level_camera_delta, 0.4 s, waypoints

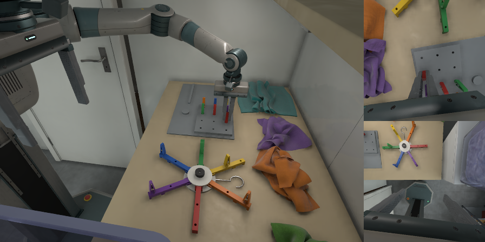R -252 234 322, 0 100 0, -32 0 -95, 128. L 184 542 711, 0 100 0, -98 0 19, 11. Base. Camera 592, -2 62 79, 100 3 0

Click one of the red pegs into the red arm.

R500500500500500500500 L497471490500500500489 B500500500
